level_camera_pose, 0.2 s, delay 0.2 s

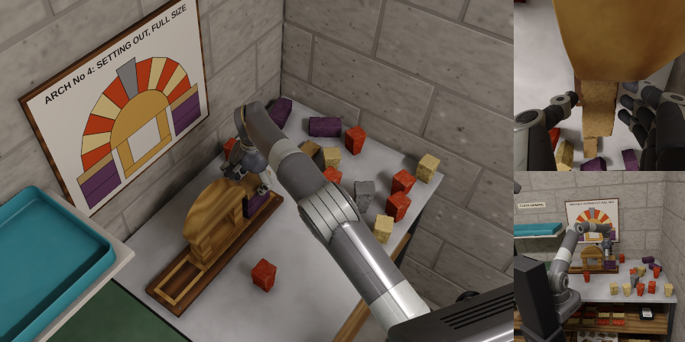R -30 1220 962, -5 100 4, -79 -6 61, 68, tips 0 -47 176, 30 44 178, 0 45 178, -30 45 178. Base. Camera 1376, 0 77 64, 100 1 0
R492805491495600504421494561068t500500500i500500500m500500500r500500500 B500500500

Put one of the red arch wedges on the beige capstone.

R493800491496600506421493561070t500498500i500501500m500501500r500501500
